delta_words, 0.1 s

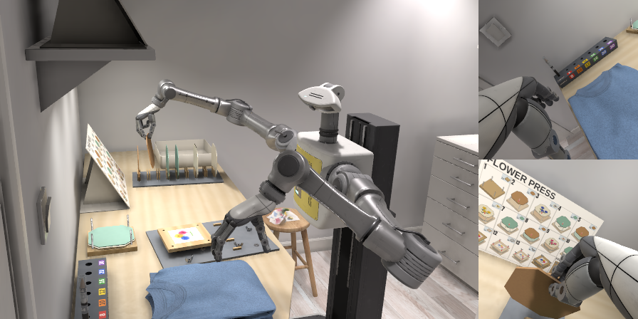R -404 546 2069, 9 99 -6, -99 8 -10, 0, tips 17 41 133, 25 57 135, 7 57 135, -11 44 67. L 20 542 1012, 0 100 0, 96 0 27, 104, tips 9 10 133, 25 -112 135, 7 -113 135, -11 -113 131. Base. Camera 772, 1 30 95, 100 -2 0

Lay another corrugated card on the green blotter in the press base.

R right 7 up 24 near 42 tipnear 3 cw 7 tipright 6t501511496i499494498m499495498r500500498 L right 0 tipaway 0 B500500500
